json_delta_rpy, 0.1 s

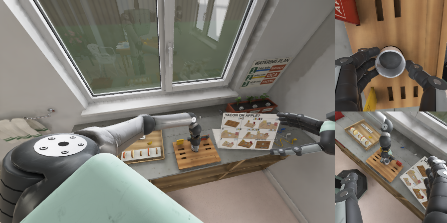R 514 -187 1295, 21 72 -66, 98 -10 19, 126, tips 0 -75 145, 23 74 147, 0 74 147, -23 74 147. L 575 70 830, 10 -14 -98, -85 -53 -1, 52, tips 0 34 145, 23 -29 146, 0 -35 147, -23 -29 146. Base. Head 31 46. Camera 124 40 1635, 59 36 -72, 52 -85 0

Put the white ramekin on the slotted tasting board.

{"left": {"position": {"x": 0.1, "y": 0.5, "z": -2.6}, "grip": 0.30}}
